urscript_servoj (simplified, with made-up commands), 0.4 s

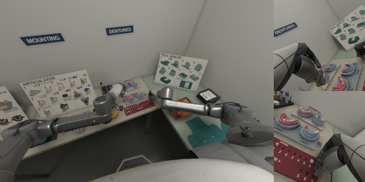R joints 25 56 -58 113 18 -51 69, 578 -242 861, 0 14 -99, 99 11 2, 0, tips 18 40 122, 19 62 124, 7 47 76, -10 44 68. L joints 44 39 -75 122 -15 -60 78, 574 -20 1024, 45 -26 -86, -74 44 -52, 0, tips 18 -39 122, 19 -63 124, 7 -47 80, -11 -43 71. Torso joints 830. Base. Head -12 48. Camera 132 -18 1526, 65 -14 -75, -21 -98 0
right: servoj([0.4327, 0.9735, -1.0099, 1.9679, 0.3115, -0.8906, 1.1998])
right: rq_move(255)
right: set_thumb([0.018, 0.040, 0.122])
right: set_index([0.019, 0.062, 0.124])
right: set_middle([0.007, 0.047, 0.076])
right: set_ring([-0.010, 0.044, 0.068])
left: servoj([0.7653, 0.6856, -1.3140, 2.1207, -0.2556, -1.0386, 1.3585])
left: rq_move(255)
left: set_thumb([0.018, -0.039, 0.122])
left: set_index([0.019, -0.063, 0.124])
left: set_middle([0.007, -0.047, 0.080])
left: set_ring([-0.011, -0.043, 0.071])
set_torso([0.830])
set_base([0.000, 0.000, 0.0000])
set_head([-0.2161, 0.8426])

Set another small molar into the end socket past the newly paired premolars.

right: servoj([0.4492, 0.9943, -1.0090, 1.9939, 0.3432, -0.8967, 1.1851])
right: rq_move(254)
right: set_thumb([0.018, 0.042, 0.122])
right: set_index([0.019, 0.060, 0.122])
left: set_thumb([0.017, -0.039, 0.123])
left: set_index([0.018, -0.062, 0.124])
left: set_ring([-0.011, -0.044, 0.072])
set_base([0.000, 0.000, 0.0002])
